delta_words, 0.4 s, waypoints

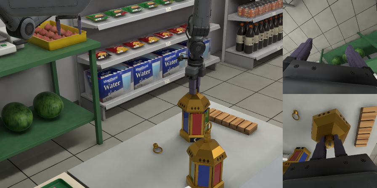R 219 754 1606, 0 100 -1, 60 1 80, 25. L -379 570 1947, 0 100 0, -100 0 -7, 94. Base. Camera 998, -1 43 90, 100 3 0

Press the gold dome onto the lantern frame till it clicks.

R right 10 down 20 away 10 tipaway 0 close 25 L right 0 B500500500
